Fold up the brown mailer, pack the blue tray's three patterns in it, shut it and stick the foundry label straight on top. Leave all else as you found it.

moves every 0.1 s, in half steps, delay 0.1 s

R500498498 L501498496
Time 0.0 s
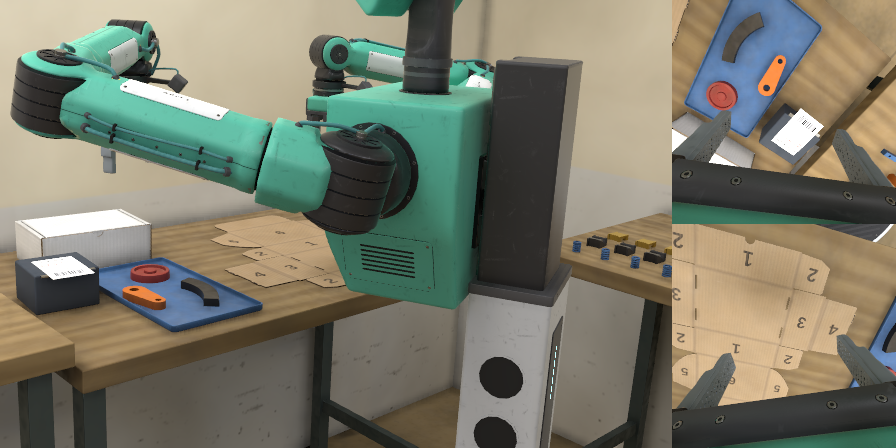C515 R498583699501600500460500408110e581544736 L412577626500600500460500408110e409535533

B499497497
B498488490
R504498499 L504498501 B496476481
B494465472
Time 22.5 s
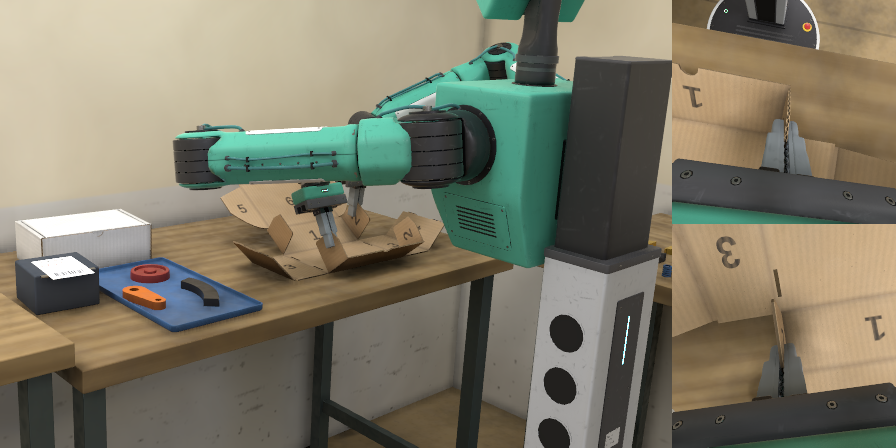C515 R518629761486598515426500433003e606532776 L503627689535586462426501433002e445572625

R518496477528496525500 L470520533521496522500
R514500478523496520500e514520511 L468530535531496530500
R512502480519496518500e516536515 L468536535537496533500
R511504482518496515500 L475540530533496532500
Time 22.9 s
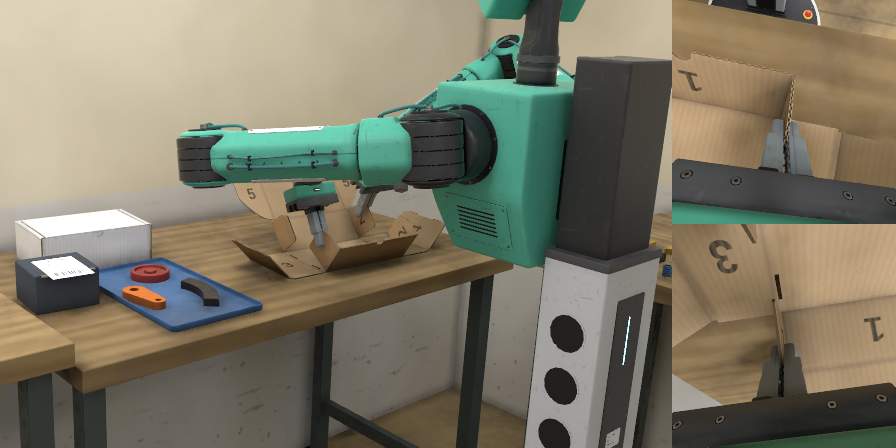C515 R521628757468588536425500434003e608534777 L497630695525593473425501433003e445570624

R509502483516496515500 L480538523527496529500
R509502485512496512500 L487534514519496521500
R508502487510496510500 L495528507510496512500
R504502489507498505500 L500522502
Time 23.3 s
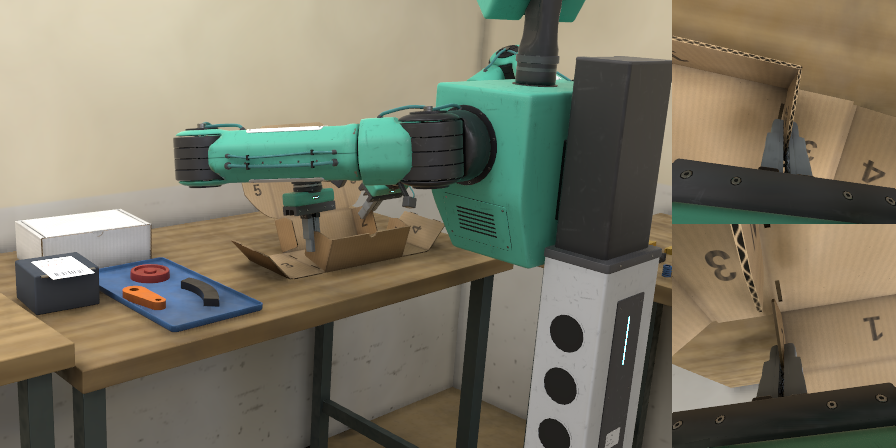C515 R523628755458578546426500433002e609538778 L493634699512599488426501433003e444571623

R501500492
hold
hold
R504502489513496508500 L505518497494498497500
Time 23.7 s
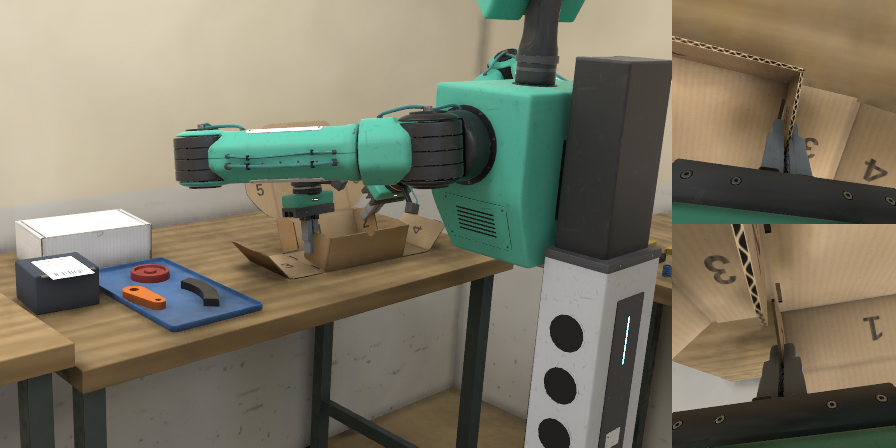C515 R523628755457576548425500434002e608538778 L493635700511599488426501433002e445571623

R509504483523496518500 L502522498487498492500
R511508482529498521500e486560508 L502524500484498489500
R511508484529498521500e489576506 L502522500486498489500
R511510486527498521500e493578505 L502518498492500497500
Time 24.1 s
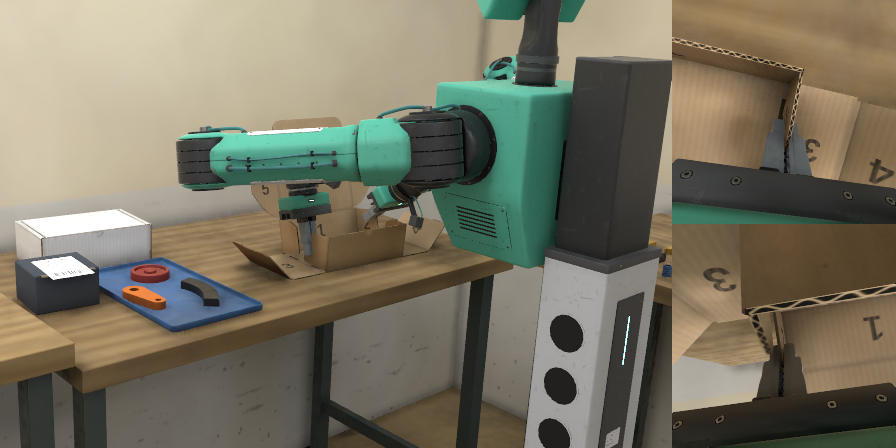C515 R525629752447561560425501433002e606550779 L492637700521595478426500432002e446573627

R510508488523498518500e495568503
R506504491e498542500 L505512497503498505500
Re500520500 L505512497501498504522
R501506496506498501500
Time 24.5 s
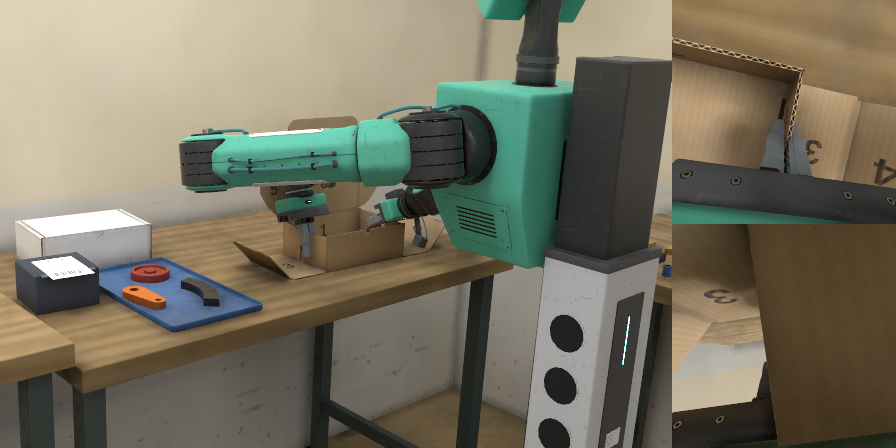C515 R527630750442549565426501433002e606558780 L492637700522594475426500433003e446574628

hold
hold
L500490500504500503500
L493450505514504511500e492466488
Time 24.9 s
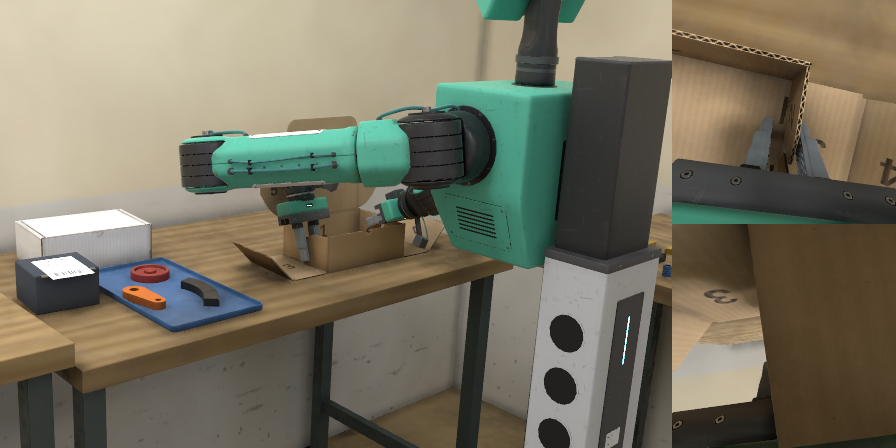C515 R527630750441548565426501432002e606558780 L493639700521595476426499432024e446574628

L485408507525506519494e486442475
L465402500531506518500e482444450
L445424489531504511491
L421458474529502499500
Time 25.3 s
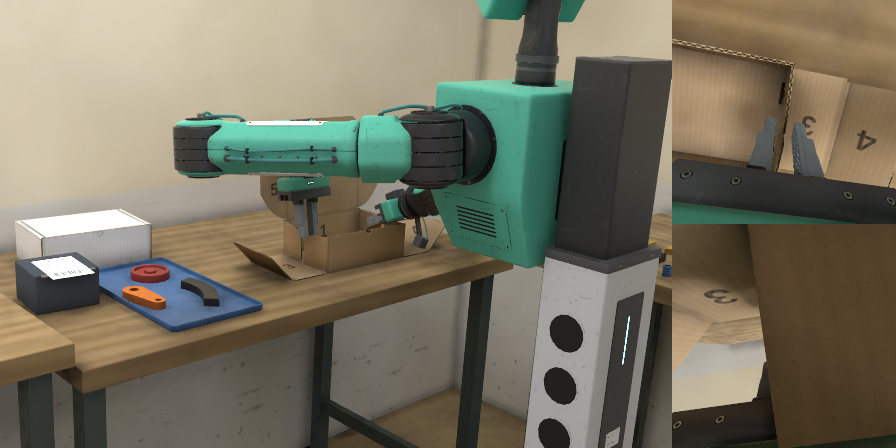C515 R527630750441548565426501432002e606558780 L487622701510599493424503435009e443563617

L403486463526500488492
L398504454525498484500
L401512449523498484500
L409524442519500483500
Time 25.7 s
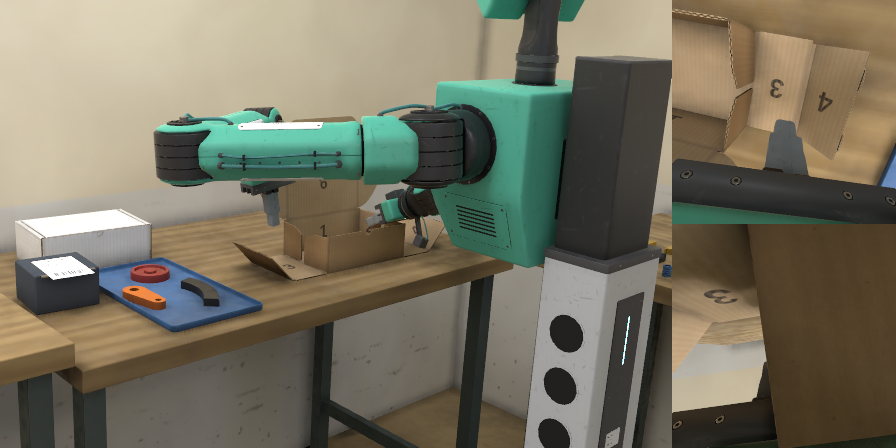C515 R527630749441549564427501432002e606558780 L466620693518598513425522437000e441566591

L419536437517500483500
L438560447515500484500e514516431
L458578462515500486500
L481570482510500488500
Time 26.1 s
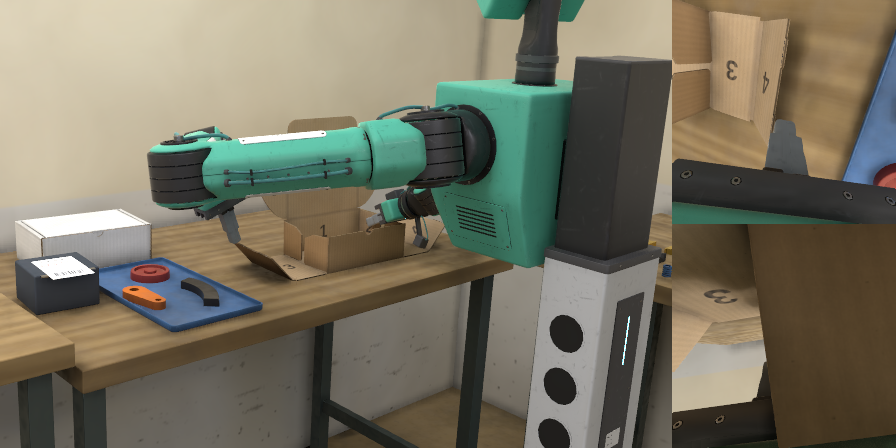C515 R527630749441548564427501432002e606558780 L450630681530592525429539441000e444570574

L498548498508500491500
L506522503
hold
L502498500
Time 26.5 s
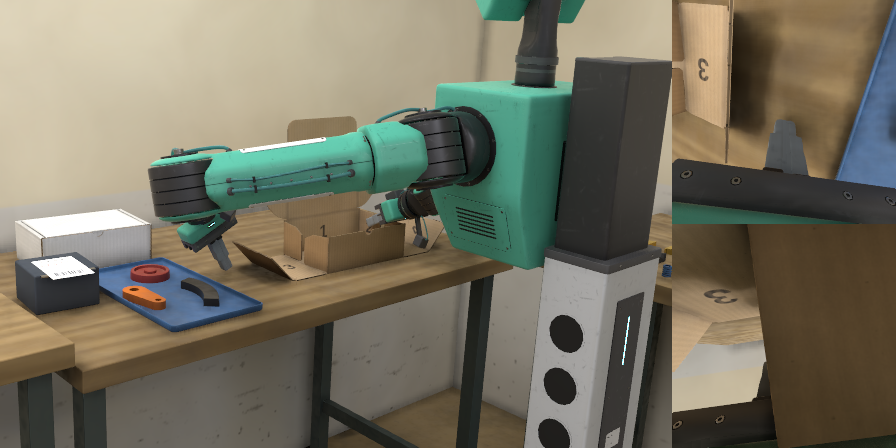C515 R526630749441549564427501432002e606558780 L449639680535589529431546443000e445573573

L502498500
L506498501500500498500
L524498502505498493500
L542498505512494488500
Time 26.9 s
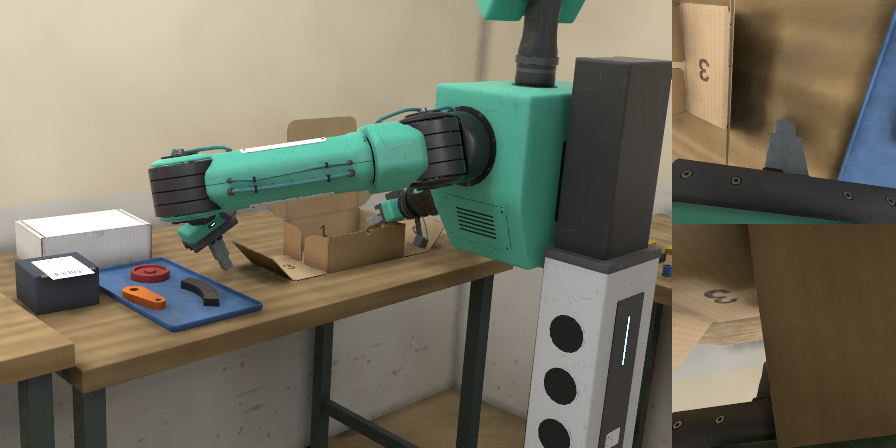C515 R526630749441549564427501432002e606558780 L451639681537588531433548444000e445573573

L548494516513496486500
L546488528510498488500
L544478538
L544468538502500498528
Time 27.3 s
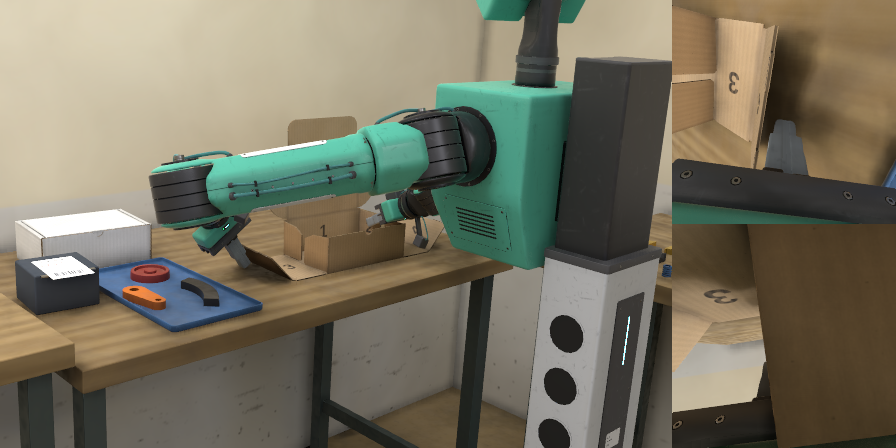C515 R526630749441549564427501432002e606558780 L460637686543582538439557446000e445575573

L539464531
L532468526500500500540
L530472525500500500527
L532474528500500500513
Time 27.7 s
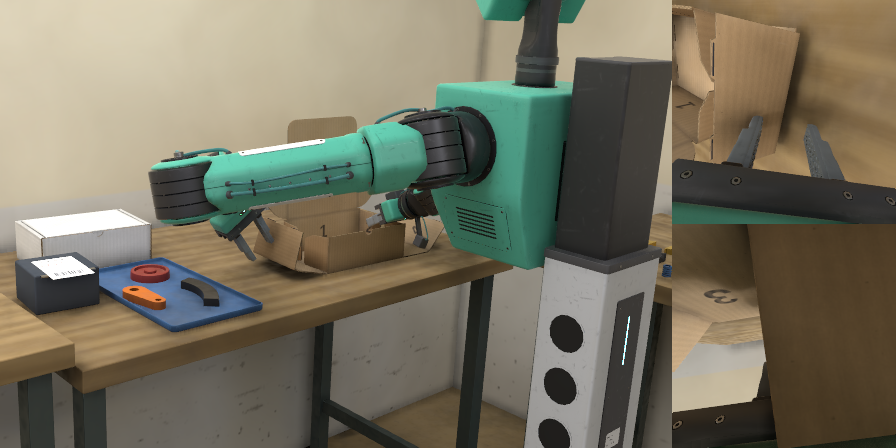C515 R527630749441549565426501432002e606558780 L467630692543582538438557446053e444575578

L541472533e492490535
L550474541
L558478551497500504500
L564486556492500511500
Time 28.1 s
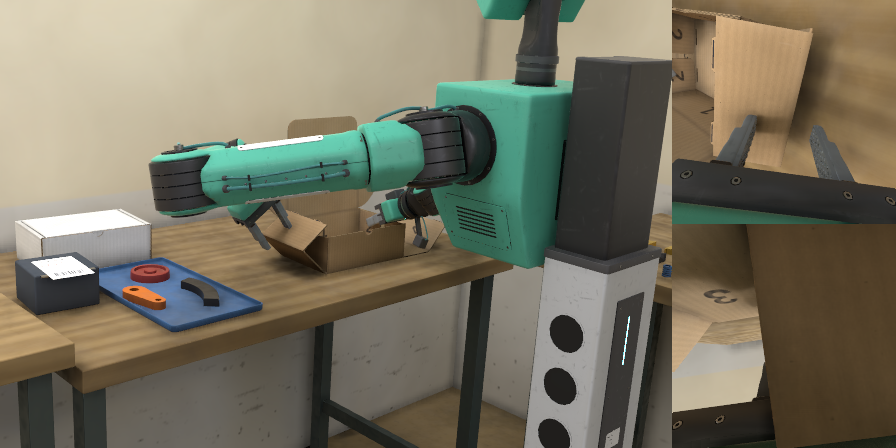C515 R527630749441549565426501432002e606558780 L477625700543583537438556446058e442573588

L565496556486500522500
L562508553480500533496
R502504502 L541522535476498545500
L515530517474496554490
